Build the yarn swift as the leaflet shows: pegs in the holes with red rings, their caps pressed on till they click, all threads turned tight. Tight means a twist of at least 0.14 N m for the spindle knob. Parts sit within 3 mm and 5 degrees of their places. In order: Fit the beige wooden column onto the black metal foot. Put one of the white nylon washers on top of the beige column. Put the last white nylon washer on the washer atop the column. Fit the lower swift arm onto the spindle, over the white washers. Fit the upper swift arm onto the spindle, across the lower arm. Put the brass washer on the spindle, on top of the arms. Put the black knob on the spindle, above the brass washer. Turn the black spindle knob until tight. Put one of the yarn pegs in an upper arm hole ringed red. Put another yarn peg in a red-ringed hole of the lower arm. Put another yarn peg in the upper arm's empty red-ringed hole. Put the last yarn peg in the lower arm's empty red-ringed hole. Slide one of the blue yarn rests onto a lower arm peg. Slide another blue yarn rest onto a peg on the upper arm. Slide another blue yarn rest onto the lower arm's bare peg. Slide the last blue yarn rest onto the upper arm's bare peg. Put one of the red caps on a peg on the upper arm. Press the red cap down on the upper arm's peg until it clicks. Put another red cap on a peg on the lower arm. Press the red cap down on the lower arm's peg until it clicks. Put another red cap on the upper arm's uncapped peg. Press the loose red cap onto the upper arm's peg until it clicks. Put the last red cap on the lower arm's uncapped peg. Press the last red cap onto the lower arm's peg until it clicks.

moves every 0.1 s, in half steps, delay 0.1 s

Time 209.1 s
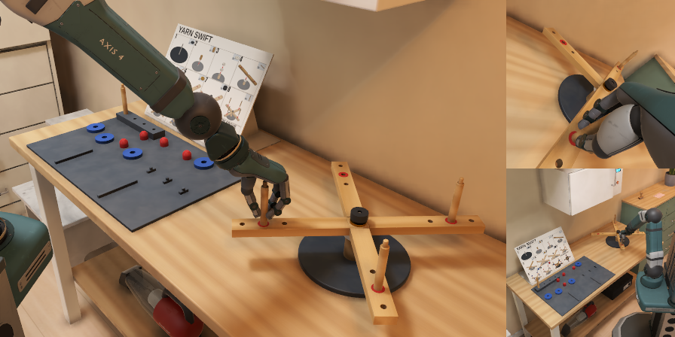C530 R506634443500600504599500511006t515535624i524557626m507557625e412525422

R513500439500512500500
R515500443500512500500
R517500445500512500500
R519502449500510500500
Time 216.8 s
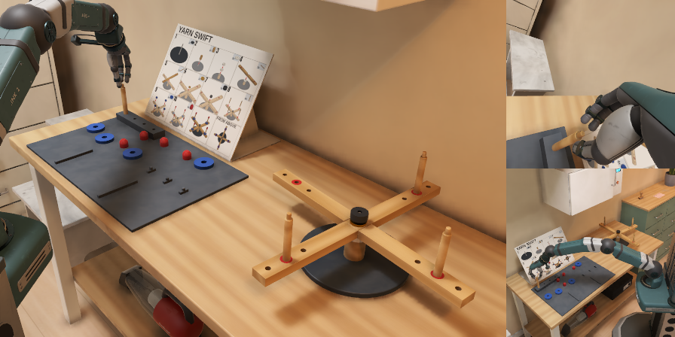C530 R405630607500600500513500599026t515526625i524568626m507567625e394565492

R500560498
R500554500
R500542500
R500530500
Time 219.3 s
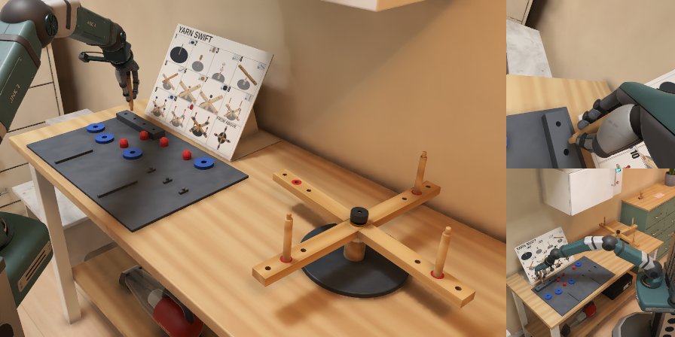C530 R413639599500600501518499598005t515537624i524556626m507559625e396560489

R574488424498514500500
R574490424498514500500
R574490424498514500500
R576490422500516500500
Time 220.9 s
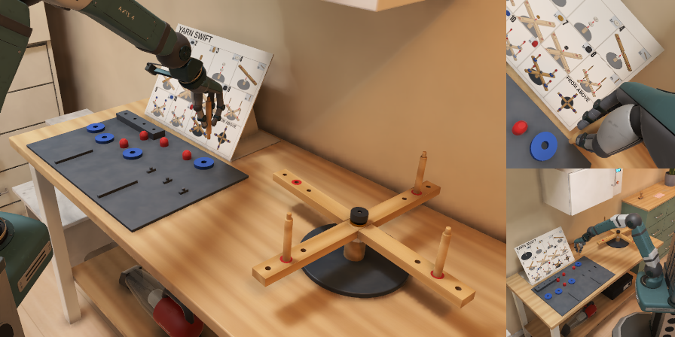C530 R476630533500600500565500576005t515537624i524556626m507559625e411532451

R576490420498520500500
R576488422498520500500
R576488420500520500500
R576490420500520498500
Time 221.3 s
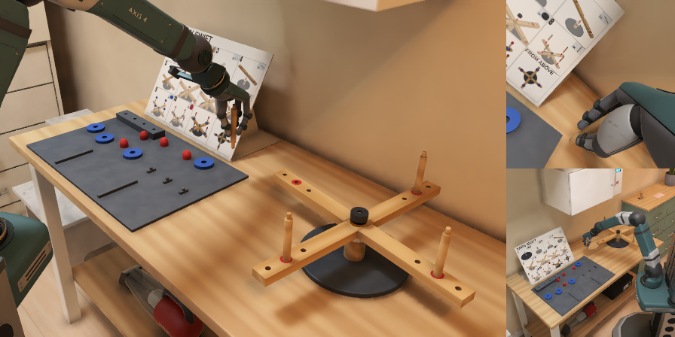C530 R491628516499600500576500565005t515537624i524556626m507559625e414531445

R576490420500520498500
R576492420498520500500
R576494418498520500500
R576496420500520500500
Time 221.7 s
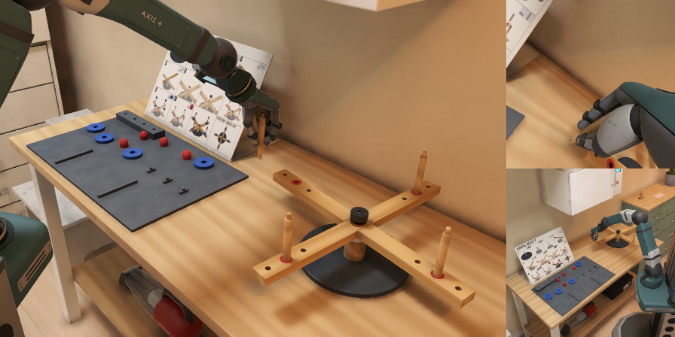C530 R507626500499600500585501553005t515537624i524556626m507559625e419531440

R570498424500518498500
R563504433500516498500
R551514445500512500500
R534516462498508500500
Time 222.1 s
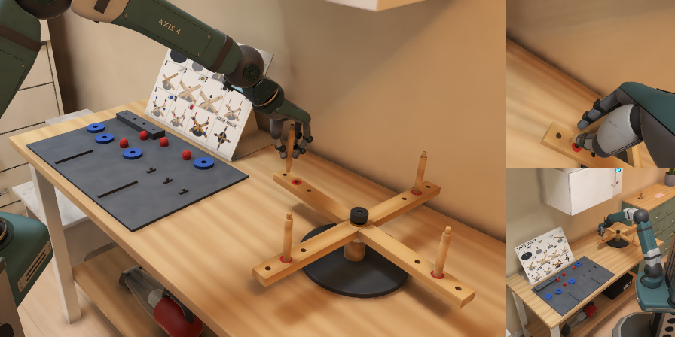C530 R521626485500600500591500541005t515537624i524556626m507559625e425533437

R515510481
hold
R500500498
hold
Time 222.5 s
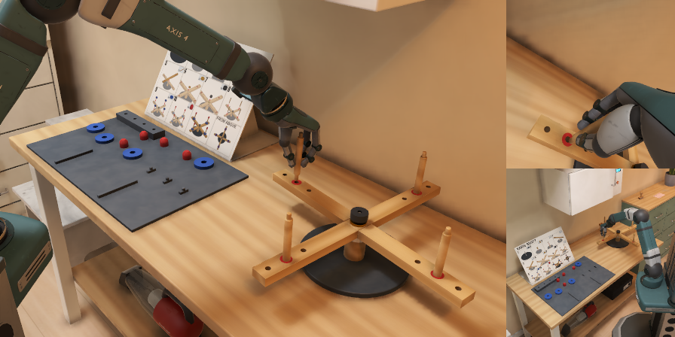C530 R524628482500600500592500540005t515537624i524556626m507559625e428534436

hold
R500502502504502498500
R502504504506504496500
R502504504504504498500
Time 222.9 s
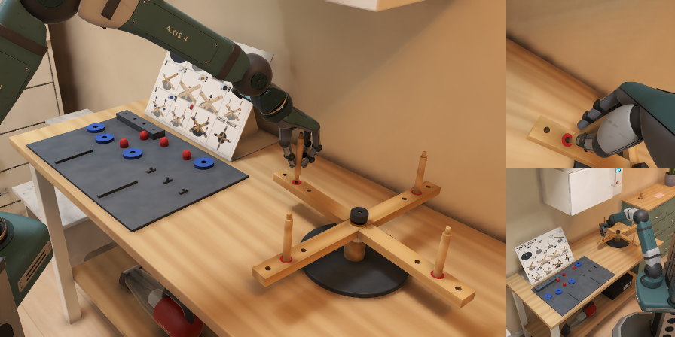C530 R525628482501600501592499538005t515537624i524556626m507559625e427534436

R500504502502502500500
R500508502
R500514500
R500518500
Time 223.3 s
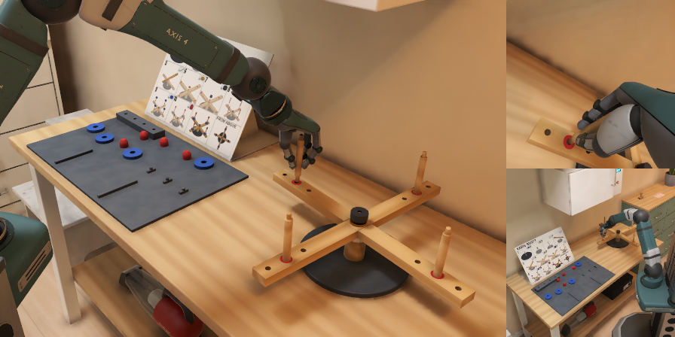C530 R525630483501600503593498537005t515537624i524556626m507559625e428535436

R500516500
R500516500
R500514500
R500510500
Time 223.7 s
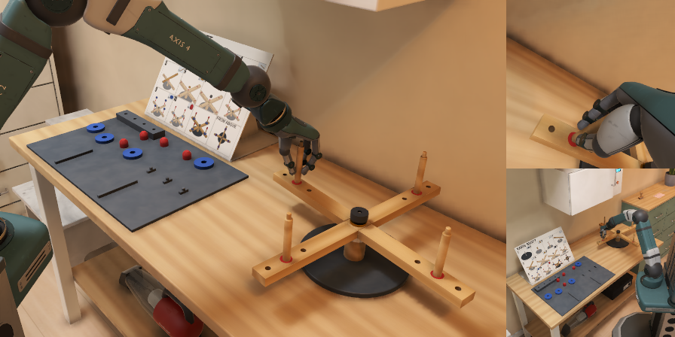C530 R525633483501600503593498537005t515537624i524556626m507559625e429536437

hold
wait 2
Rt500503499i499498499m500498499
Rt500501500i500499500m500499500
Rt500498500i500502500m500502500
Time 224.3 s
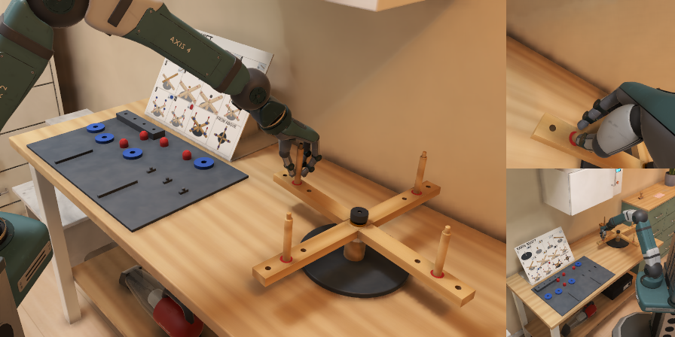C530 R525634483501600503593498537006t515537624i524556626m507559625e430536437

Rt500496500i500505500m500505500
Rt500490500i501513500m500511500
Rt500478500i499520499m500519500
Rt500476500i499523500m500522500
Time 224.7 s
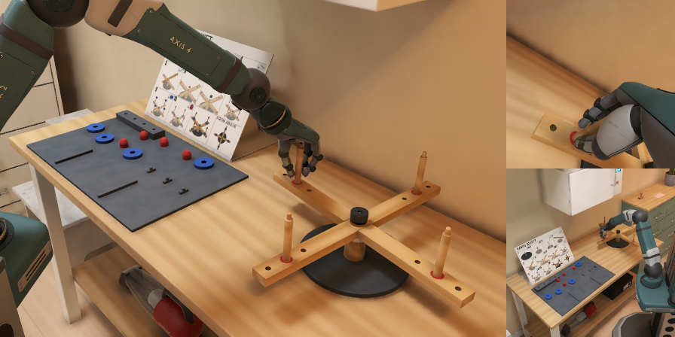C530 R525634483501600503593498537016t515532624i524561626m507564625e430536437

Ri499518500m500515500
Ri500510500
hold
Rt500499500
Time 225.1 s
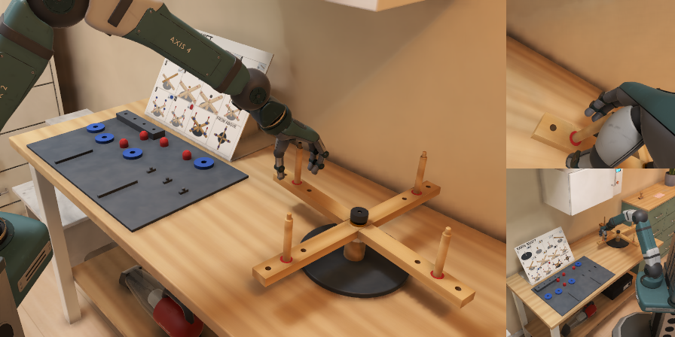C530 R525634483501600503593498537061t515509624i524585626m507585625e430536437

hold
R500498500
hold
R500488500
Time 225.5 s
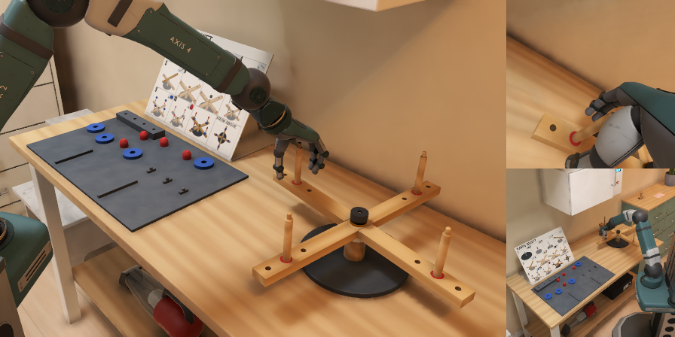C530 R525634483501600503593498537062t515508624i524586626m507585625e430536437

R498468500
R498442500
R500422500
R496414504
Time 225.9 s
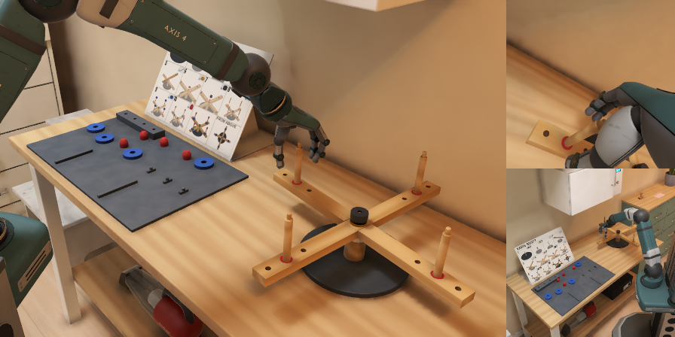C530 R525625483501600503593498537062t515508624i524586626m507585625e427534436

R487416513500498500500
R472446530500492500500i500499500
R451494551498486500500
R439530563498482502500
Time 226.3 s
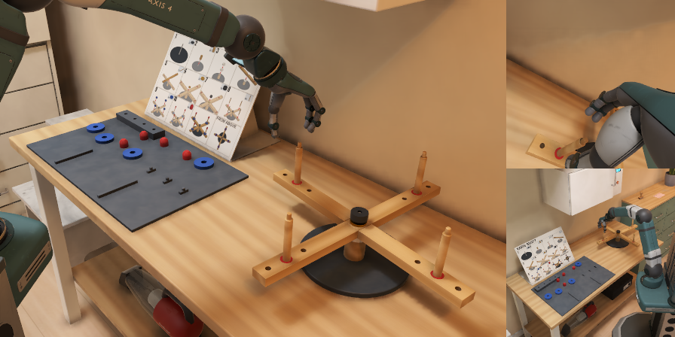C530 R520611487502600503591497541062t515508624i524585626m507585625e420530434

R435542567498482502500
R433544568500482500500
R431544568500482500500
R432542570500482500500
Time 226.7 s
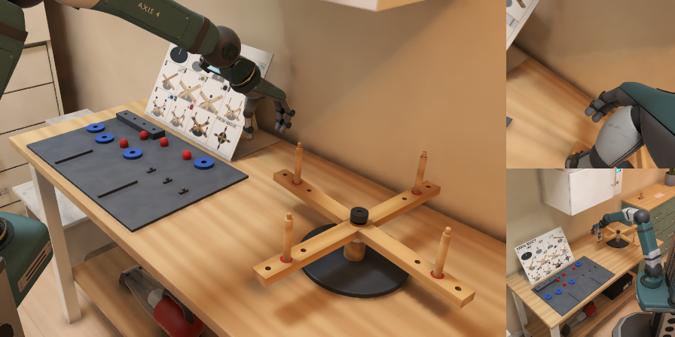C530 R506620501501600502585498553062t515508624i524585626m507585625e417529438

R434544570498482502500
R433544568498482502500
R431542568500480500500
R431544568500480500500
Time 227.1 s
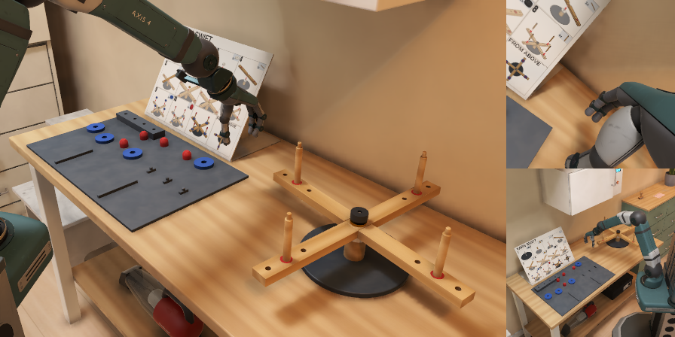C530 R493630515500600501576500564062t515508624i524585626m507585625e416531444

R432544570500480500500
R433542568500482500500
R435542563500484502500
R443542555500486502500
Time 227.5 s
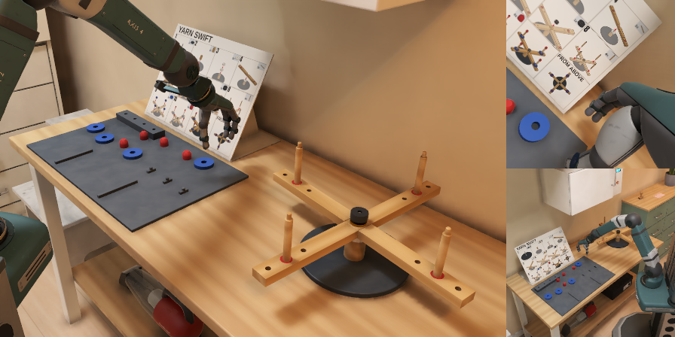C530 R479639529500600500566500575062t515508624i524585626m507585625e415533451

R454542546500488500500
R468532532502492500500
R485516515
hold
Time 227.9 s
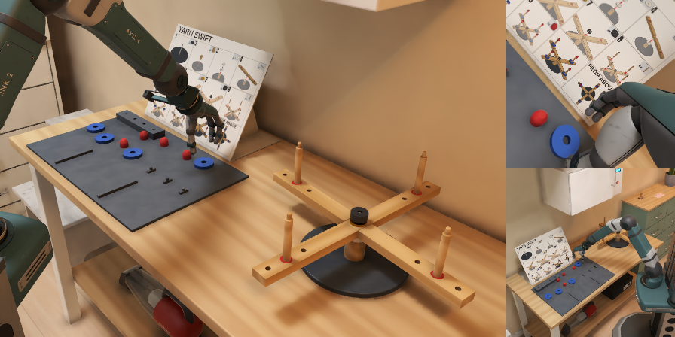C530 R470647537500600500561500579062t515508624i524585626m507585625e415537458

R498498500500500500500
hold
R498510502
R500530502
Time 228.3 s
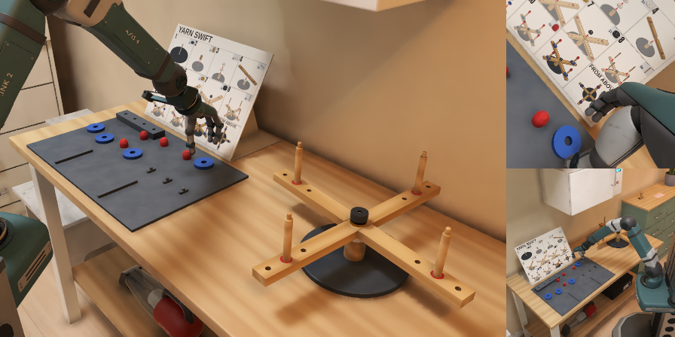C530 R470647537500600500561500579062t515508624i524585626m507585625e415537458

R500542500
R500542500
R500536500
R500528500
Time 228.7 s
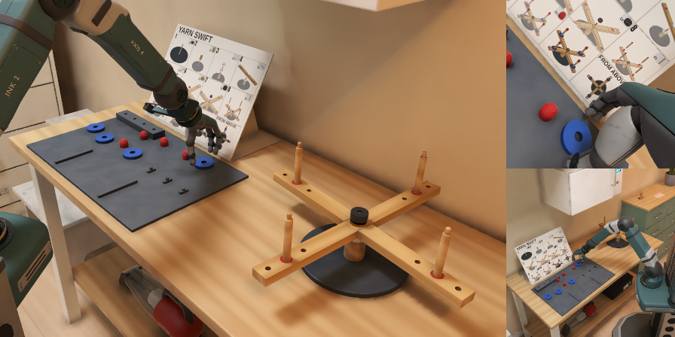C530 R470655537500600500561500580062t515508624i524585626m507585625e417540462

R498520500
hold
R500502500
hold
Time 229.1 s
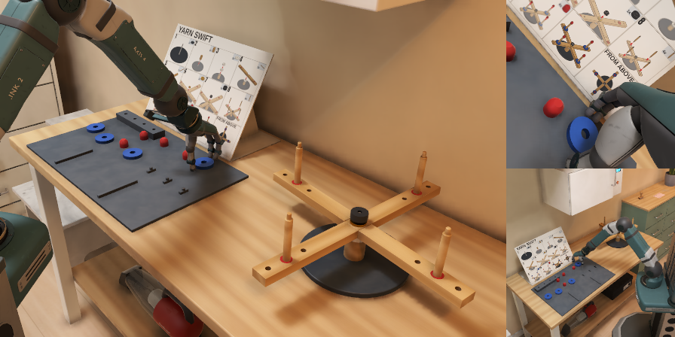C530 R470659537500600500561500580062t515508624i524585626m507585625e419542463

Rm499501500
Rt500505500i500495500m499495500
hold
Rm500495500
Rt500504500i500495500m500495500
Rt500504500i500495500m500495500
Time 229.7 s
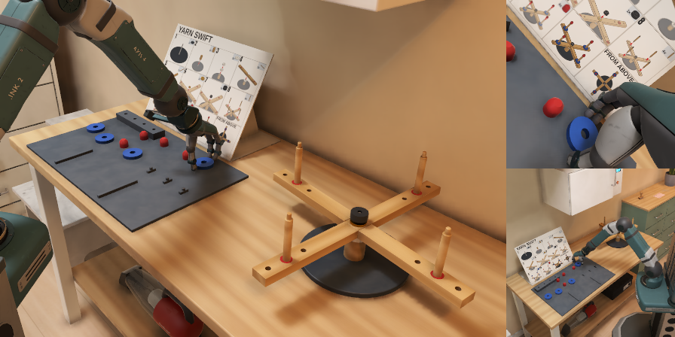C530 R470659537500600500561500580054t515512624i524581626m506581625e419542463

Rt500504500i500495500m500495500
Rt500504500i500495500m500495500
Rt500504500i500494500m500495500
Rt500499500i500497500m500499500
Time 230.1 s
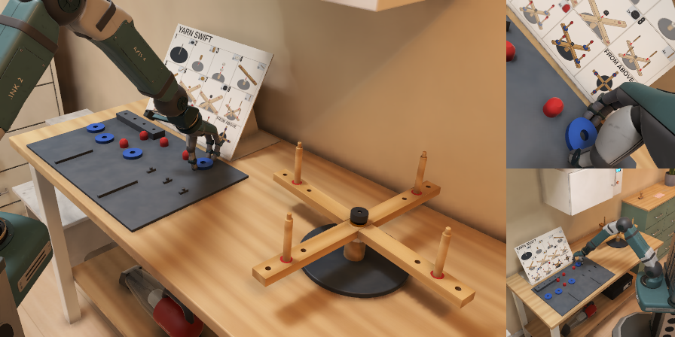C530 R470659537500600500561500580046t515514625i524575626m506575626e419542463

Rt500504499m500499499
Rt500508499i499498499m500498499
hold
R502490498t501508499i499496499m500496499
R506474494
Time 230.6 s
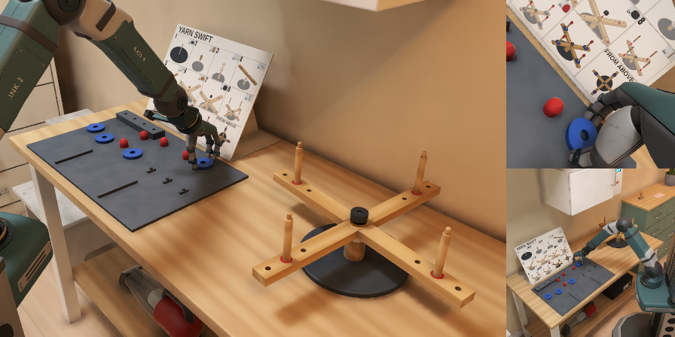C530 R470659537500600500561500580045t515515624i524575625m506575625e419542463

R517458483500504500500
R532448468500508500500
R546442454500512500500
R555442445500516500500
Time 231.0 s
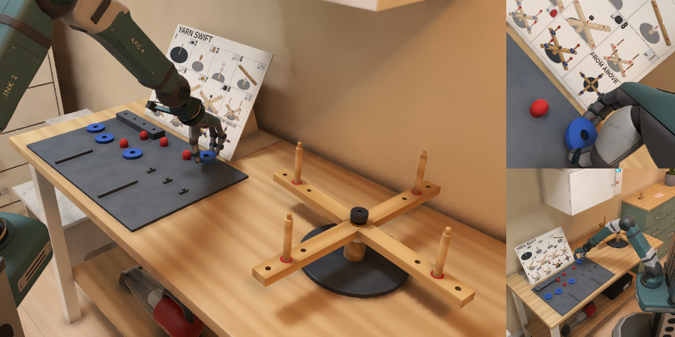C530 R474651534500600500563500578044t515516624i523575625m506575625e417538458

R561442441498516500500
R563442439498516500500
R563442437500518500500
R563442437500518500500
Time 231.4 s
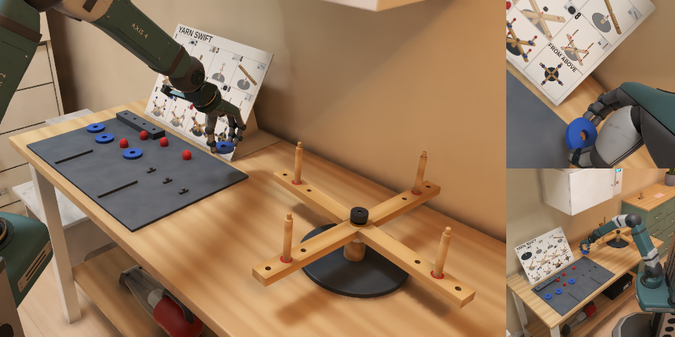C530 R486638522500600500572500570044t515516624i523575625m506575625e417533449

R563442439498516500500
R563444437498516500500
R563444437500516500500
R563444437500516500500
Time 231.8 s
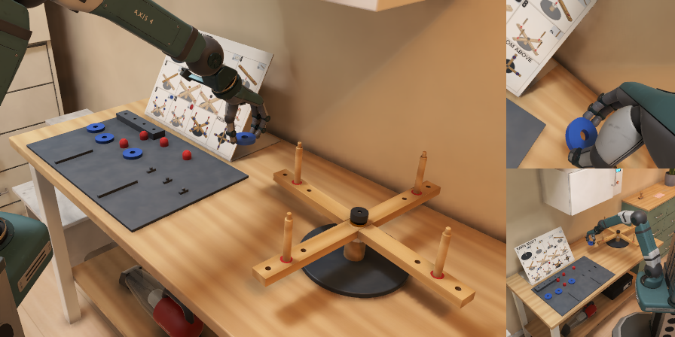C530 R499625509500600500580500560044t515516624i523575625m506575625e416530442

R565442437500516500500t499507500i500496500
R563444435500516500500
R561448437500516500500
R561450439500514500500
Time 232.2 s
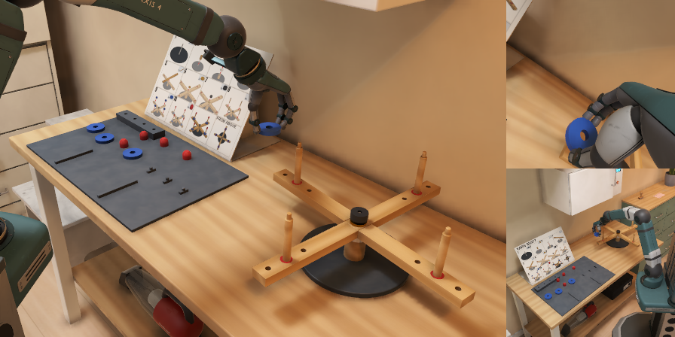C530 R510615497500600500586500551044t515515624i524574626m506575625e417529437

R555462445498512500500
R546480452500510498500
R532494466500508498500
R515498483
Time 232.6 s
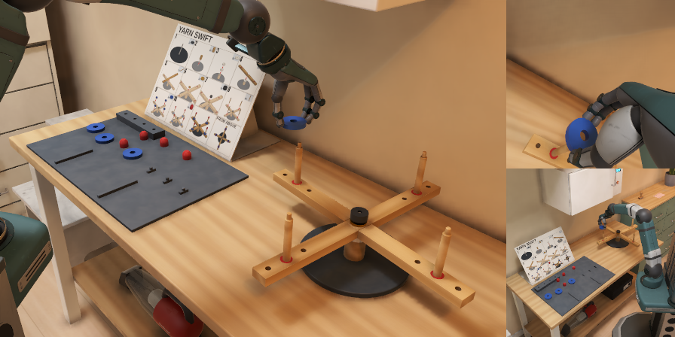C530 R523605484500600500591500541044t514515625i524574626m506575625e420530434

hold
Rt501507499m500497500
hold
R502510500
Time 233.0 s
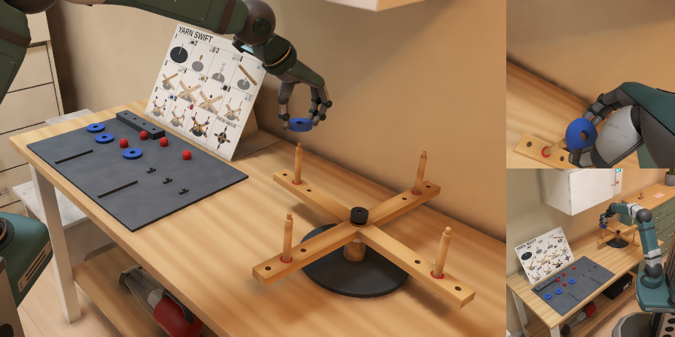C530 R525605482500600500592500539044t514515625i524574626m506575625e421530434

R502526504500502502500
R502536504502502502500
R502534504502502500500
R500526502
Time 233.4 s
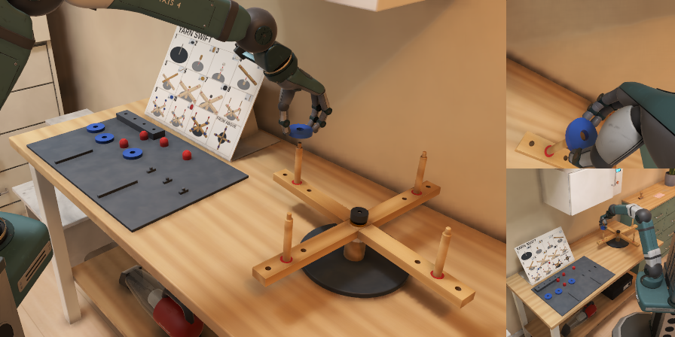C530 R525610483499600501592501539044t515516624i524574626m506575626e423531434

R500520500
R500518500
R500514500
R500514500
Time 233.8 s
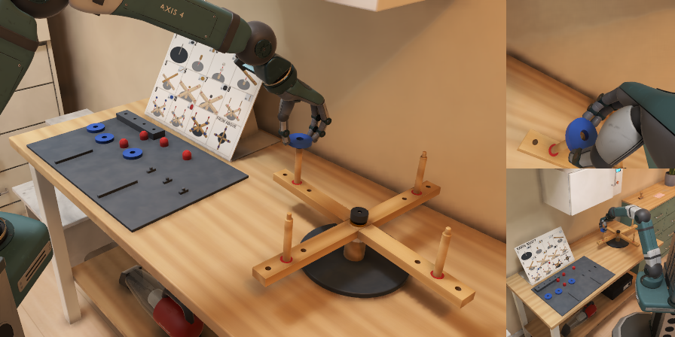C530 R526615483499600501592500538044t515516624i524574626m506575626e424532435

R500514500
R500514500
R500514500
R500512500t502507499i500496499m500496499
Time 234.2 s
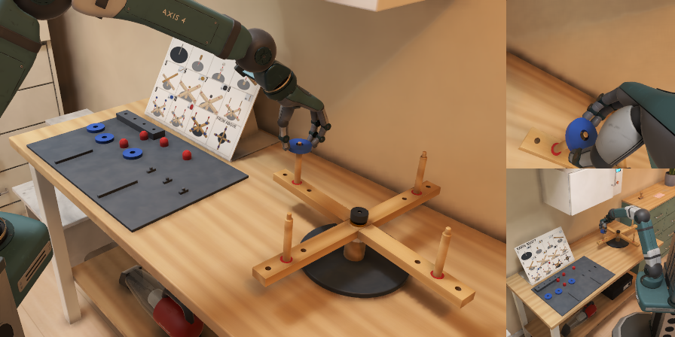C530 R526617483499600501592500538044t515516624i524574626m506575626e425533435

hold
hold
hold
R500518500
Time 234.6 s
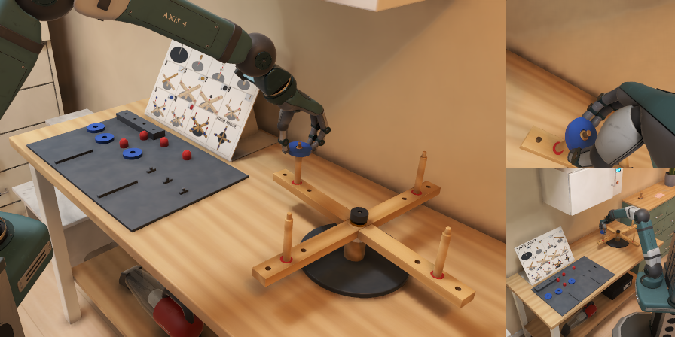C530 R526619483499600501592500538044t516515624i524574625m506575625e426533435

R500538500
R500550500
R500552500
R498552498
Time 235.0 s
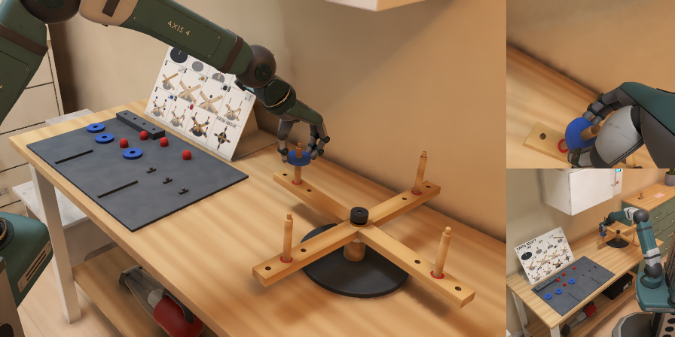C530 R526626483499600501592500538044t516515624i524574625m506575625e428535436

R500546500
R500538500
R500528500
hold
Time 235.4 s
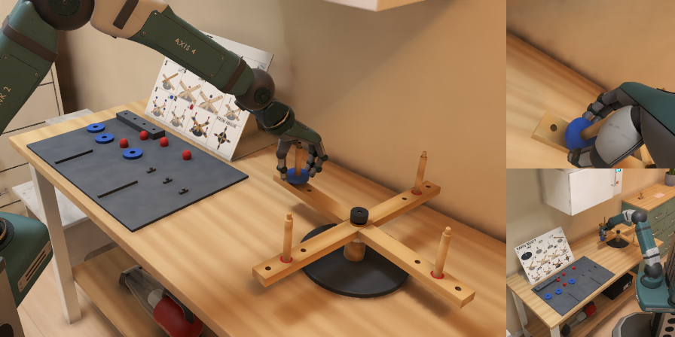C530 R526636483499600501592500538044t516515624i524574625m506575625e432538438

R500504500
hold
Rt499507499
Rt499505500i500497500m500498500
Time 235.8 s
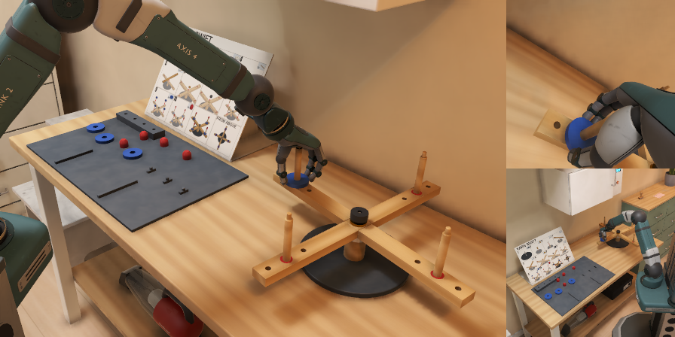C530 R526638483499600501592500538044t516515624i524574625m506575625e432538438

Rt500502500i500499500m500499500
R500498500t501499500i500501500m500501500
Rt501497500i500503500m500503500
Rt500495500i500505500m500505500
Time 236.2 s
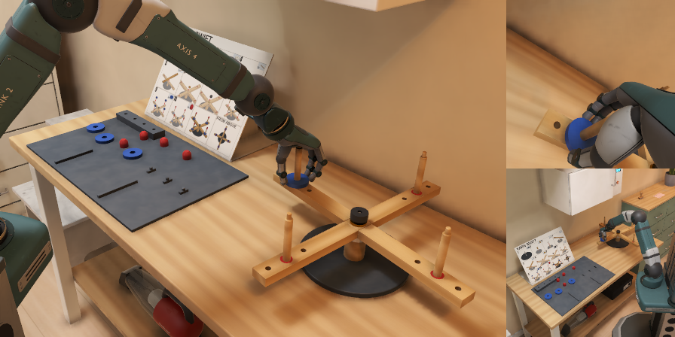C530 R526638483499600501592500538046t516514624i524575626m506575626e432538438

Rt500492500i500510500m500510500
Rt499496500m500508500
hold
Rm500501500
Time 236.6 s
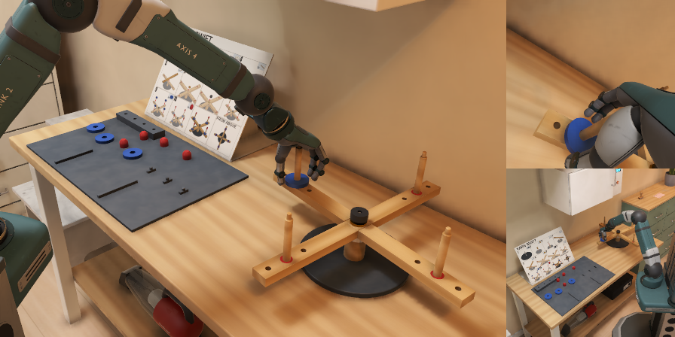C530 R526638483499600501592500538061t516508624i524584626m507584626e432538438

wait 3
R500496500
R500476500
R500454500
R498430500
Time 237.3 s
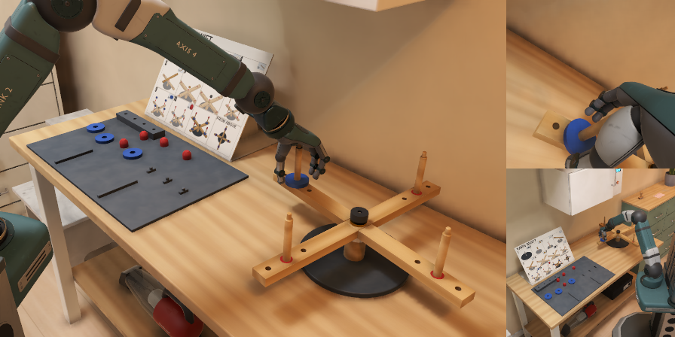C530 R526637483499600501592500538062t515508624i524585626m507585626e431537438

R500414500
R498402500
R492406504
R465438522500494500500
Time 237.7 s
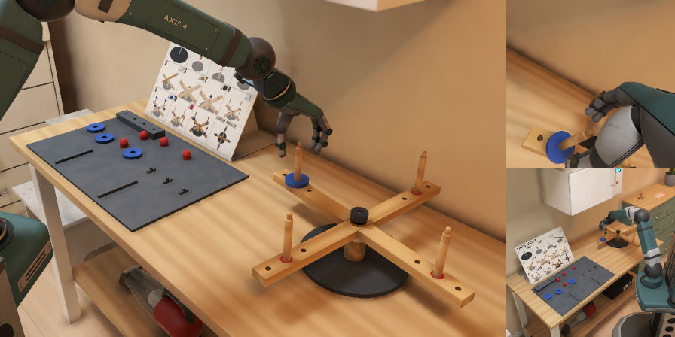C530 R525618483499600501592500538062t515508624i524585626m507585626e425533435

R436478541498486500500
R421508552498484500500
R417524556500482500500
R415530557500482500500
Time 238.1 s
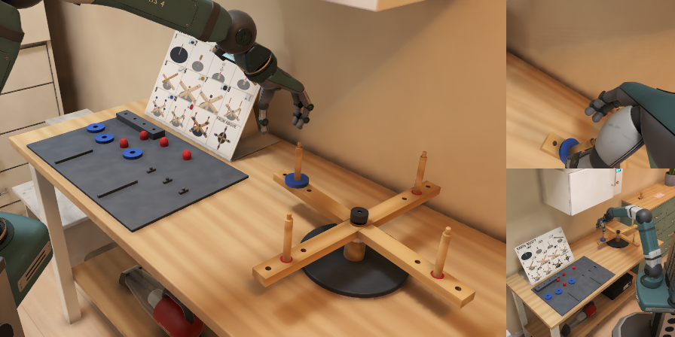C530 R516610489500600501590500544062t515508624i524585626m507585626e417528435

R413530557500482502500
R413528557500482502500
R415530559500480500500
R413530559500480500500
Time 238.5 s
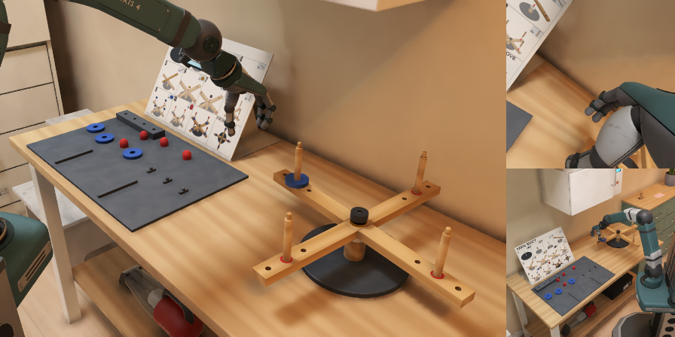C530 R496618502500600500582500557062t515508624i524585626m507585626e410526436

R413530559500480500500
R413530559500480500500
R413530559500478500500
R413530557500478500500
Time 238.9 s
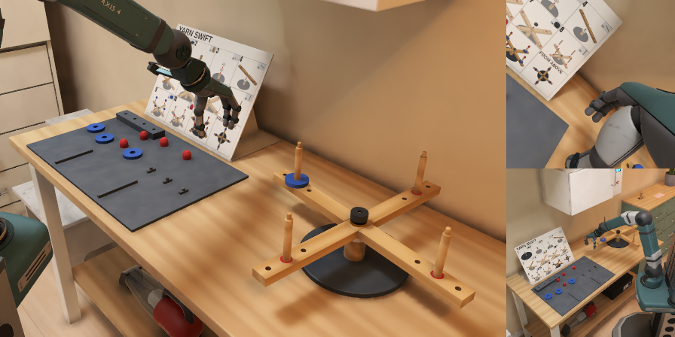C530 R478624513500600500572500569062t515508624i524585626m507585626e405525438

R413530557500478502500
R413530559500478502500
R413530559500478502500
R411530557500478500500
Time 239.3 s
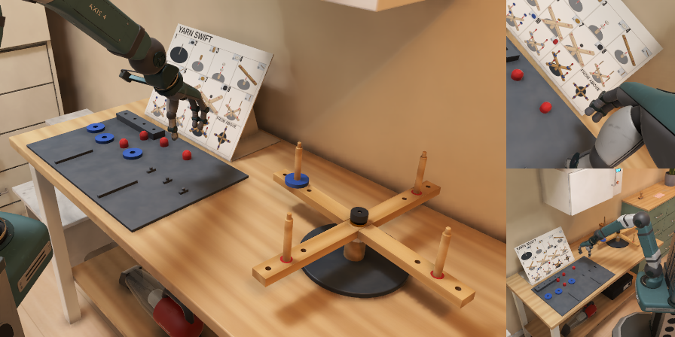C530 R460631525500600500559500580062t515508624i524585626m507585626e403526443

R411530557502478500500
R411530557502480502500
R411530557500480502500
R415530555500480500500
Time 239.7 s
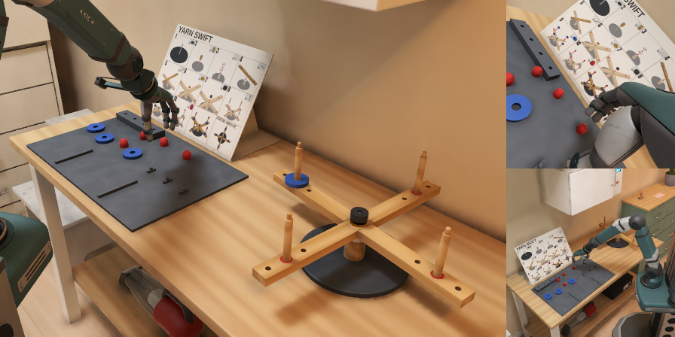C530 R442637537500600500546500589062t515508624i524585626m507585626e400528450

R421530552500480500500
R432532544500484500500
R446534533502488502500
R467520518
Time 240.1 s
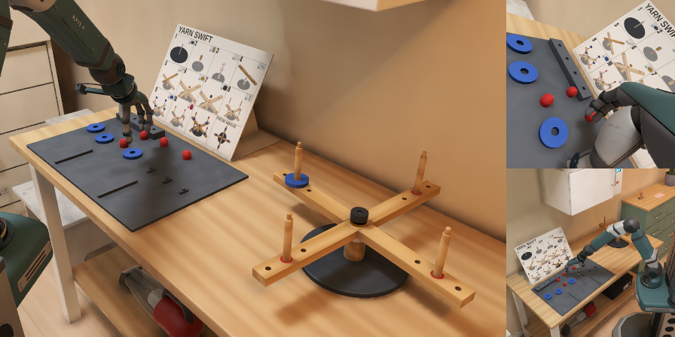C530 R426644547500600499532501595062t515508624i524585626m507585626e398532458

R486506507
R496500500500500500500
hold
R500502500
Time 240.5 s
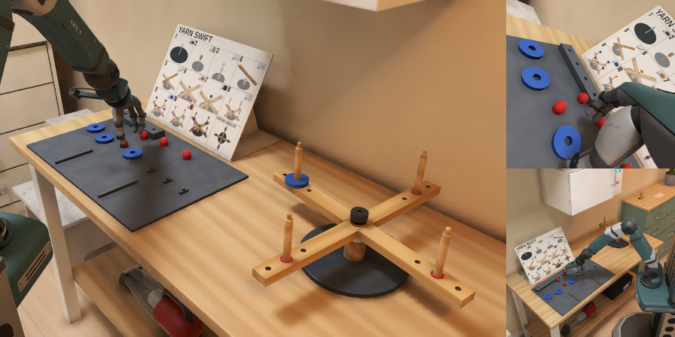C530 R422647550500600500530500595062t515508624i524585626m507585626e397533461

R500518500
R500538500
R500544502
R500540500
